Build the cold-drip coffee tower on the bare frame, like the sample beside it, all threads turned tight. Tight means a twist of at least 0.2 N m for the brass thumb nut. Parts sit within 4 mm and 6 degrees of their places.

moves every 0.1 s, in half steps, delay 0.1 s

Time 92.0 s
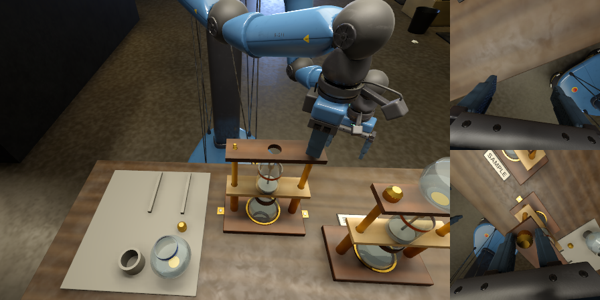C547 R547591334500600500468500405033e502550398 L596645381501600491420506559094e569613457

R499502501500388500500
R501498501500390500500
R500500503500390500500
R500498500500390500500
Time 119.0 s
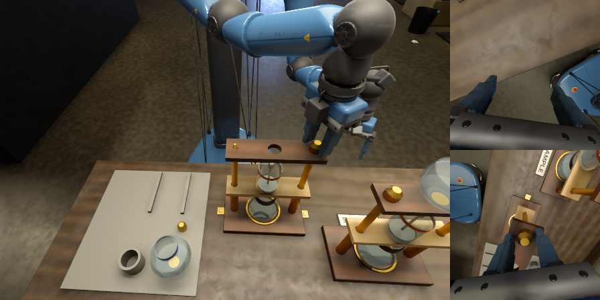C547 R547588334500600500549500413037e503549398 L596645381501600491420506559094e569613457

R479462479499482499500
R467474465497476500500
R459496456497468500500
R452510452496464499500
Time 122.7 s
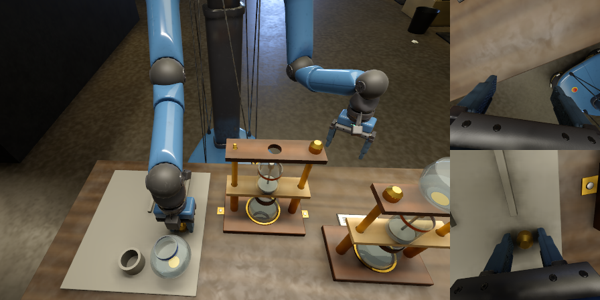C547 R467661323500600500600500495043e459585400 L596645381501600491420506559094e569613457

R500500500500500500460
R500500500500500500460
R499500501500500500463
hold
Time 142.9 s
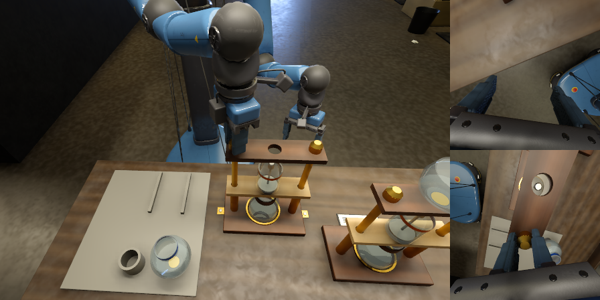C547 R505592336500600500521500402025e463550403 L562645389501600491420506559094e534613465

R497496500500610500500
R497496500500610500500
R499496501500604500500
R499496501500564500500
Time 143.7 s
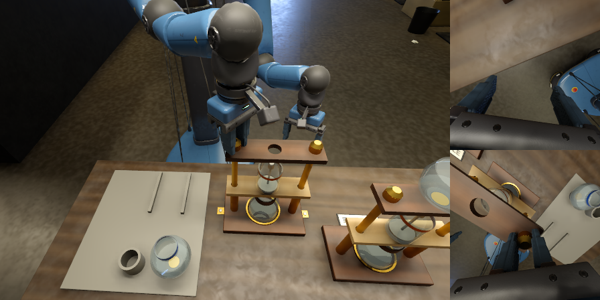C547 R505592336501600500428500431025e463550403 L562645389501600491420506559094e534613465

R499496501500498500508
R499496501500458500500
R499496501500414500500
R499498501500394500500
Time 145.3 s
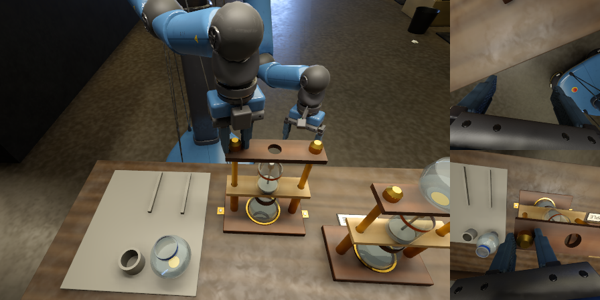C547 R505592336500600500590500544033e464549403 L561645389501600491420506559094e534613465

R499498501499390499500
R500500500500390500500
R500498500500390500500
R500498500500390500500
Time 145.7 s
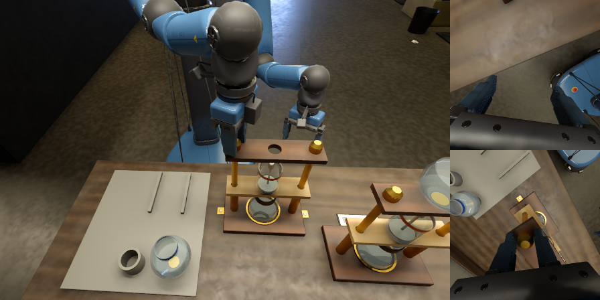C547 R505592336501600500537500593033e463550403 L561645389501600491420506559094e534613465

R499500501500390500500
R499500501500390500500
R500500500500398500481
R500500500500434500500
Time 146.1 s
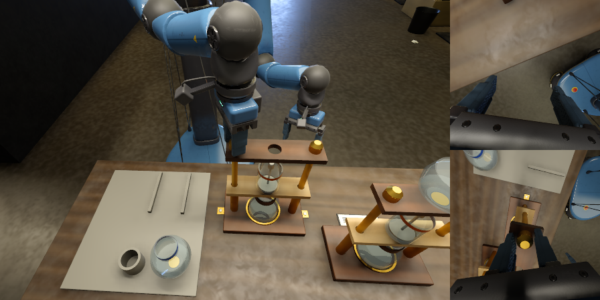C547 R505592336500600500449500586033e463549403 L561645389501600491420506559094e534613465

R500498500500480500500
R500498500499538501500
R500498500499586501500
R500498500500608500500
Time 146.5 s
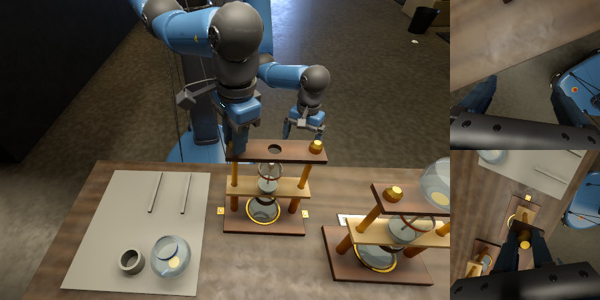C547 R505592336500600500459500591025e463549403 L561645389501600491420506559094e534613465

R500498500500610500500
R500498500500610500500
R500498500500610500500
R500498500500610500500
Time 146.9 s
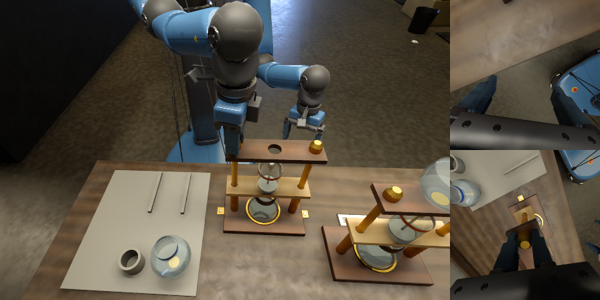C547 R505592336500600500549500587025e463549403 L561645389501600491420506559094e534613465

R500498500500610500500
R500498500500612500500
R500498500500610500500
R500498500500610500500
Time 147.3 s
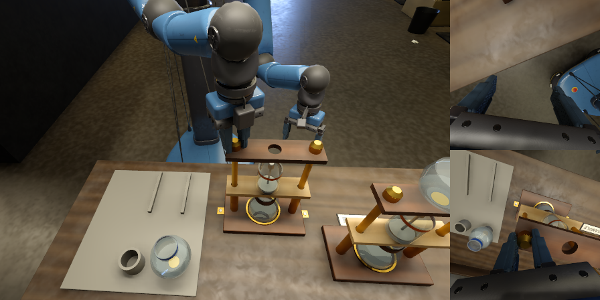C547 R505592336500600500595500531025e463550403 L561645389501600491420506559094e534613465

R500498500500610500500
R500498500500610500500
R499498499500610500500
R499498499500610500500
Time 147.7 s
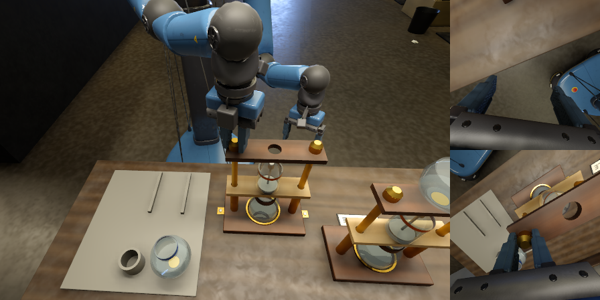C547 R505592336501600500582499442025e463550403 L561645389501600491420506559094e534613465

R499498499501612501500
R499498499501612501500
R499498499500610500500
R499498499500610500500
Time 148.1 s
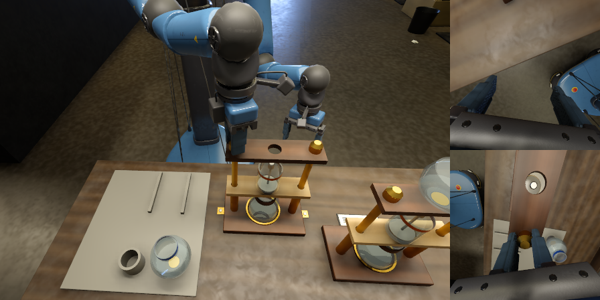C547 R505592336501600500511500401025e463549403 L562645389501600491420506559094e534613465

R500498500500610500500
R499498501500610500500
R499498501500602500500
R499498501501564501500
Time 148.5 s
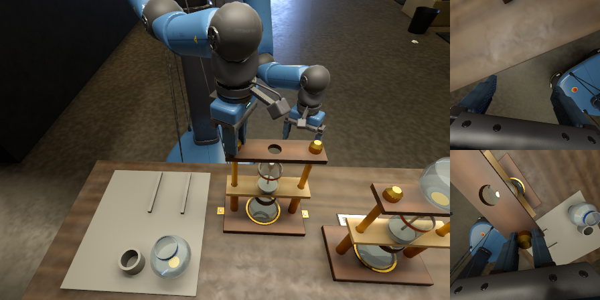C547 R505592336501600500435500424025e463550403 L562645389501600491420506559094e534613465

hold
R499498501500504500500
hold
hold
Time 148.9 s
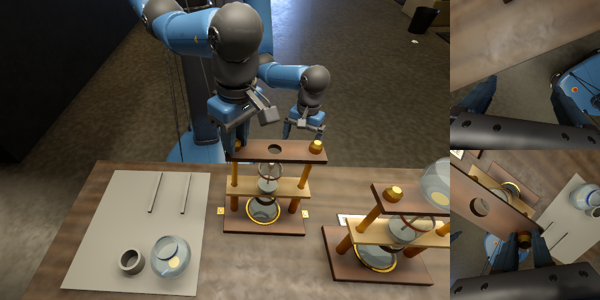C547 R505592336500600500428500431025e463550403 L562645389501600491420506559094e534613465

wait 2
R499498501500502500510
R499498501500498500508
R499498501500458500500
R499498501500414500500
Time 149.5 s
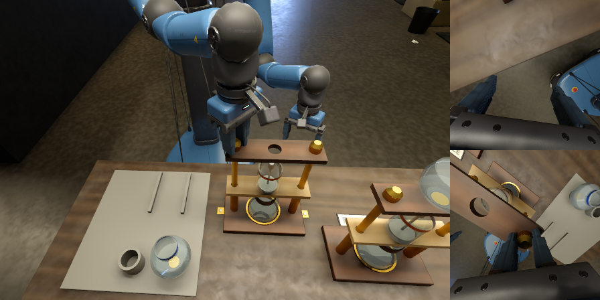C547 R505592336500600500437500422035e463550403 L561645389501600491420506559094e534613465

R500498500500394500500
R500498500500390500500
R500498500500388500500
R500500500500390500500
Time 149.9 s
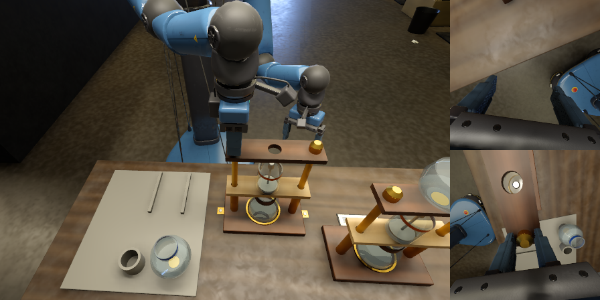C547 R505592336500600500514500401033e463549403 L561645389501600491420506559094e534613465

R500500500500390500500
R500498500499390499500
R501498501500390500500
R499500501500390500500
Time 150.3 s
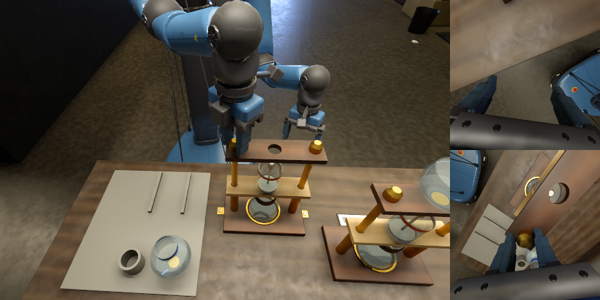C547 R505592336500600500583500444033e464549403 L561645389501600491420506559094e534613465

R499500501500390500500
R499500501500390500500
R500500500500390500500
R500500500500390500500
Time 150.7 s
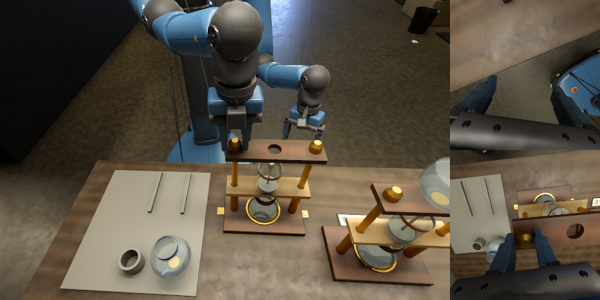C547 R505592336500600500597500524033e463550403 L561645389501600491420506559094e534613465

R500498500500390500500
R500498500500390500500
R500500500500390500500
R499500501500390500500
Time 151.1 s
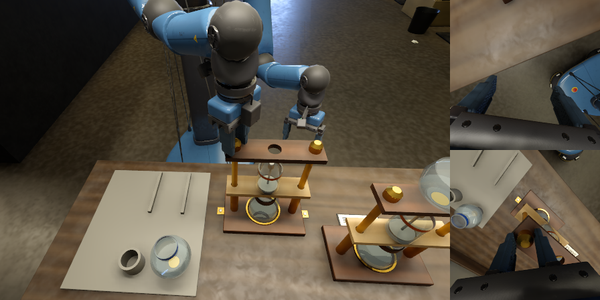C547 R505592336501600500547500588033e463549403 L561645389501600491420506559094e534613465

R499498501500390500500
R500498500500390500500
R500500500500390500500
R500500500500396500481
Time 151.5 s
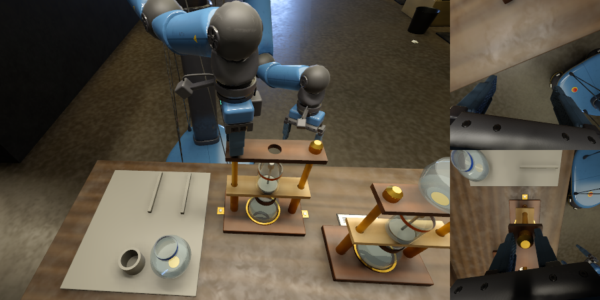C547 R505592336500600500466500594033e463549403 L561645389501600491420506559094e534613465

R500500500500434500500
R501498501499480499500
R500498503499538499500
R499500501500586500500
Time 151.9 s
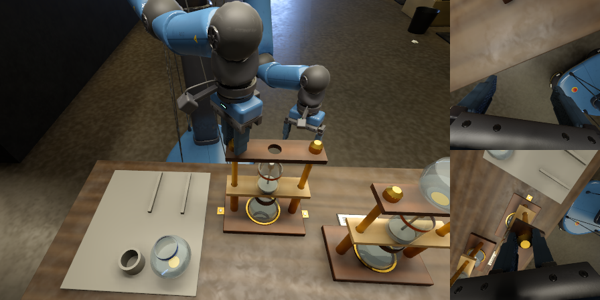C547 R505592336501600500444500583025e463549403 L561645389501600491420506559094e534613465

R500500500501608501500
R500498500501612501500
R500498500500610500500
R500498500500610500500
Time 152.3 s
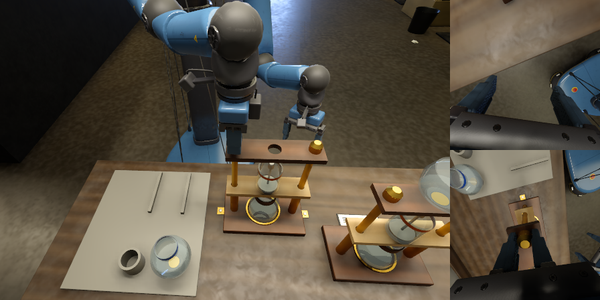C547 R505592336500600500520500598025e463549403 L561645389501600491420506559094e534613465

R500498500500610500500
R500498500500610500500
R500498500500610500500
R500498500500610500500
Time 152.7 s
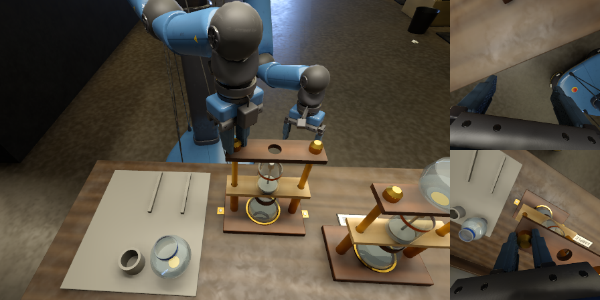C547 R505592336500600500591500541025e463550403 L561645389501600491420506559094e534613465

R500498500500612500500
R500498500500610500500
R500498500500610500500
R500498500500610500500
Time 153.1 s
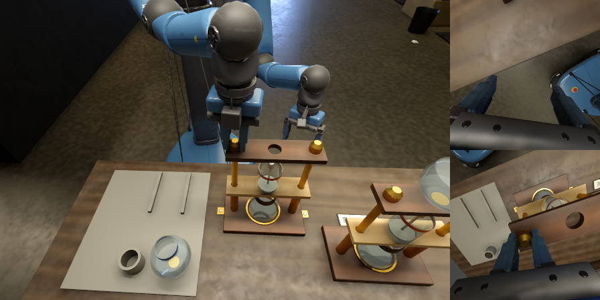C547 R505592336501600500592499460025e463550403 L561645389501600491420506559094e534613465

R500498500500610500500
R500498500500610500500
R500498500500610500500
R500498500501610501500
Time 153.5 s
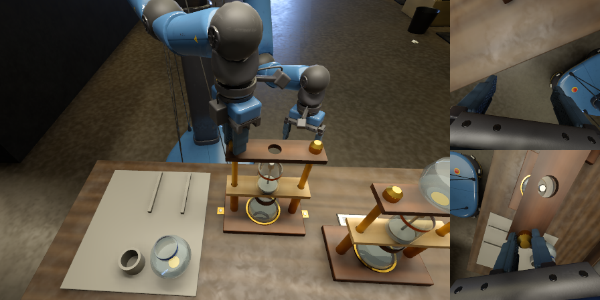C547 R505592336500600500532499405025e463550403 L561645389501600491420506559094e534613465

R500498500501612501500
R500498500500612500500
R500498500500610500500
R499498501500602500500
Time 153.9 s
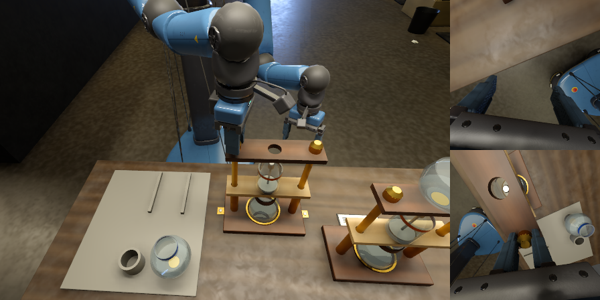C547 R505592336500600500450500413025e464549403 L561645389501600491420506559094e534613465

R499498501500564500500
R499498501500522500500
hold
hold
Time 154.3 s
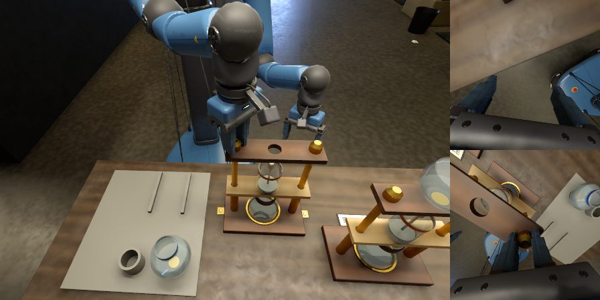C547 R505592336500600500428500430025e463550403 L562645389501600491420506559094e534613465

hold
hold
R499496501
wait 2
R497496503500504500510
R497496503500498500508
R497496503500460500500
R497496503500418500500
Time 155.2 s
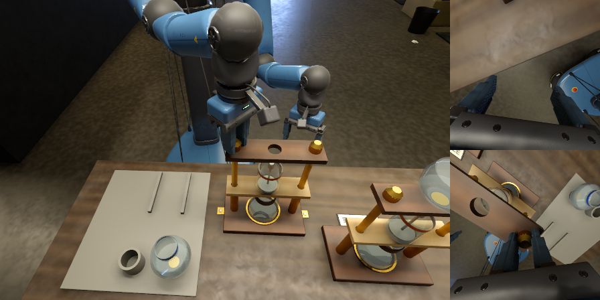C547 R505592336500600500437500423028e463550403 L562645389501600491420506559094e534613465

R499496501500398500500
R500498500500396500500
R500500500500396500500
R500502500500396500500
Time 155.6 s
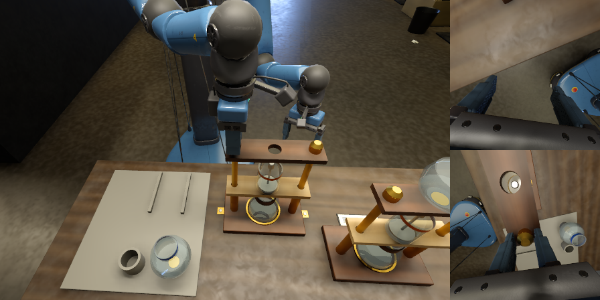C547 R504591336500600500499500400033e463550403 L561645389501600491420506559094e534613465

R500500500500396500500
R499498501500394500500
R499498501500394500500
R500500500500396500500
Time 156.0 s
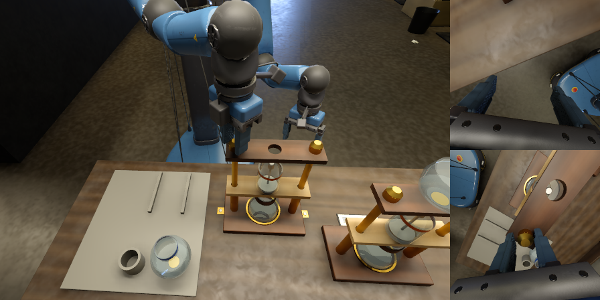C547 R504591336500600500578500437033e463550403 L561645389501600491420506559094e534613465

R500500500500396500500
R500500500500396500500
R499500501500396500500
R499498501500396500500
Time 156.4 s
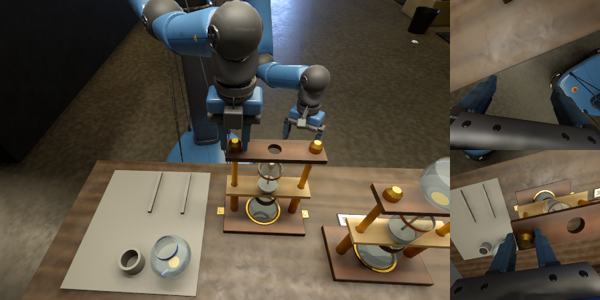C547 R504591336500600500600500501033e463550403 L561645389501600491420506559094e534613465

R500498500500396500500
R500498500500396500500
R501500501500394500500
R501500501500394500500
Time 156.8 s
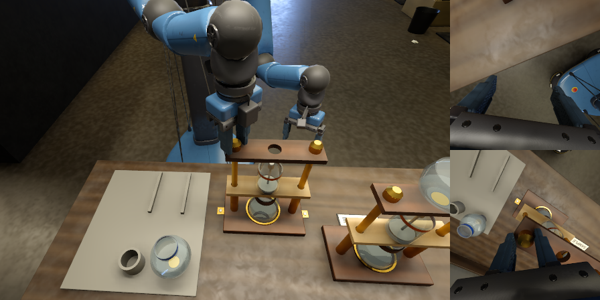C547 R504591336500600500569500572033e463550403 L561645389501600491420506559094e534613465

R500498500500396500500
R499498501500396500500
R499500501500396500500
R500500500500402500467
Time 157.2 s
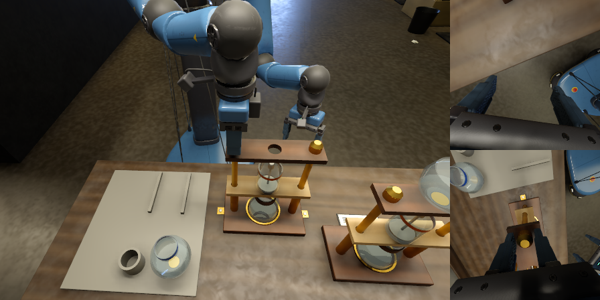C547 R504591336500600500497500600033e463550403 L561645389501600491420506559094e534613465

R500500500500436500500
R500500500500482500500
R499500501500538500500
R499498501500582500500
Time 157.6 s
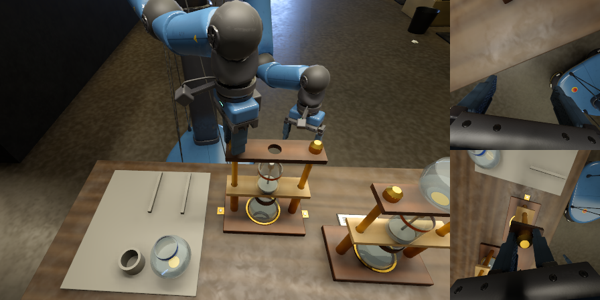C547 R505592336500600500472500596025e463550403 L562645389501600491420506559094e534613465

R499498501500600500500
R499498501500604500500
R499498501500606500500
R499498501500606500500
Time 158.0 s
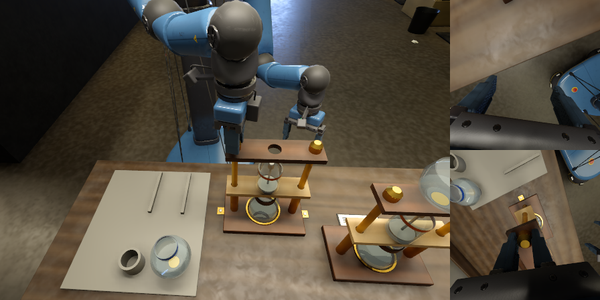C547 R505592336500600500538500592025e463550403 L562645389501600491420506559094e534613465

R499498501500604500500
R499498501500604500500
R499498501500604500500
R499498501500604500500
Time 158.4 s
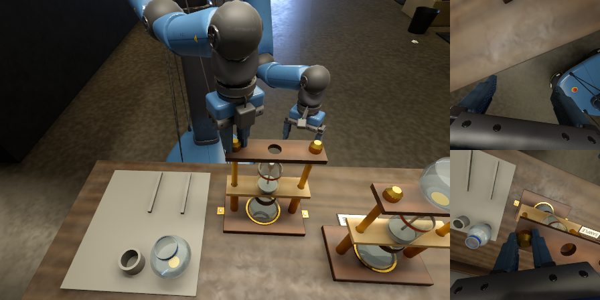C547 R505592336500600500596500528025e463551403 L562645389501600491420506559094e534613465

R497498500500604500500
R497498500500606500500
R497498500500606500500
R497498500500604500500
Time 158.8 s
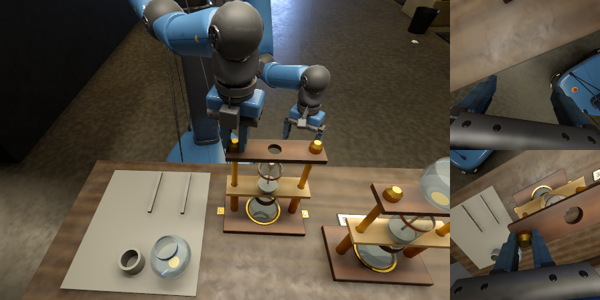C547 R505592336500600500587500451025e463550403 L562645389501600491420506559094e534613465

R497498500500604500500
R497498500500606500500
R497496500500606500500
R497498500500606500500
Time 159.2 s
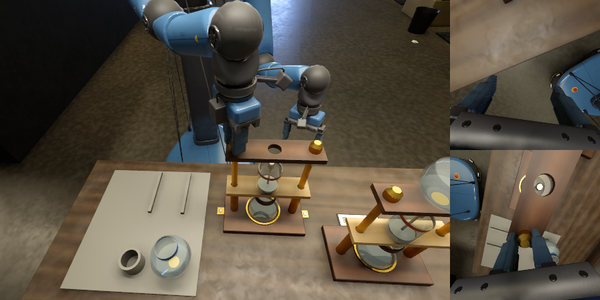C547 R505592336500600500526500403026e463550403 L561645389501600491420506559094e534613465

R499498501500606500500
R499498501500606500500
R501498501500606500500
R500498500500598500500
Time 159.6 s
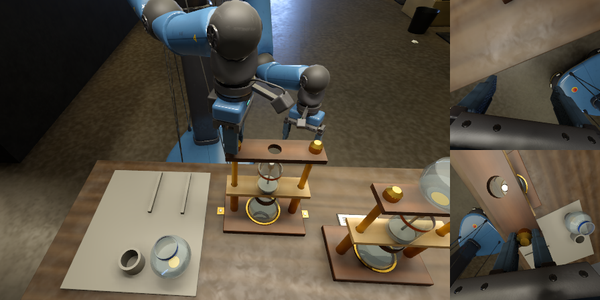C547 R504591337500600500458500409026e463550403 L561645389501600491420506559094e534613465

R500500500500562500500
hold
hold
hold
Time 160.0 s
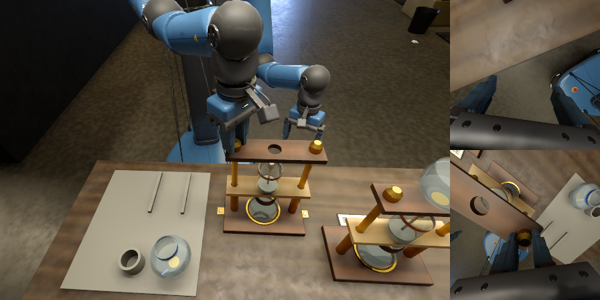C547 R504591337500600500428500430025e463550403 L561645389501600491420506559094e534613465

hold
hold
R499502499
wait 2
R500502497500504500510
R500502497500498500508
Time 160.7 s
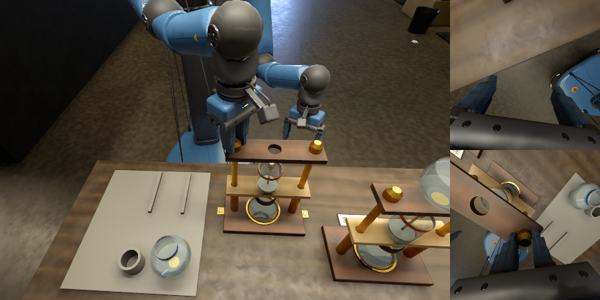C547 R504591336500600500428500431025e463549403 L561645389501600491420506559094e534613465

R499502499500458500500
R499500499500414500500
R500498500500394500500
R501498501500390500500
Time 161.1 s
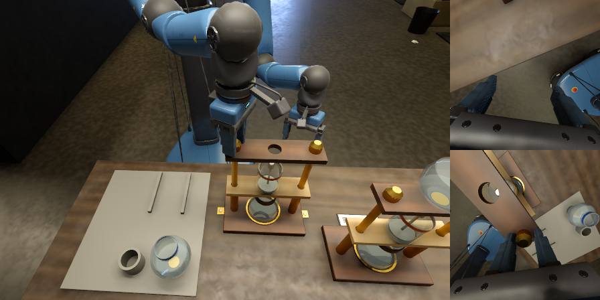C547 R504592336500600500472500404033e463549403 L561645389501600491420506559094e534613465

R501498501500390500500
R501498501501390499500
R500500500501390499500
R499500499499396499467
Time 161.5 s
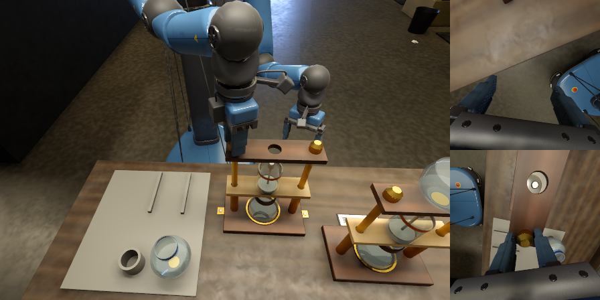C547 R505592336500600500553500415033e463549403 L561645389501600491420506559094e534613465

R499500501499432499500
R500500503500480500500
R500498500501540501500
R499498501501588501500
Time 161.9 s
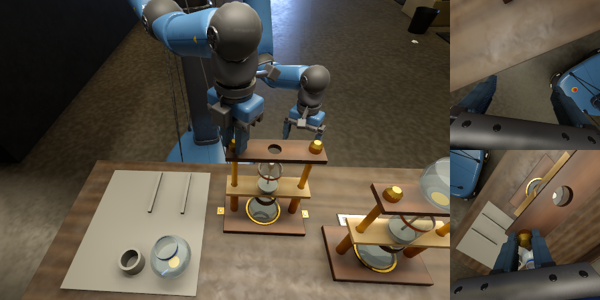C547 R505592336500600500572500431026e463550403 L561645389501600491420506559094e534613465

R499498501500608500500
R499498501500610500500
R500500500500610500500
R500500500500612500500
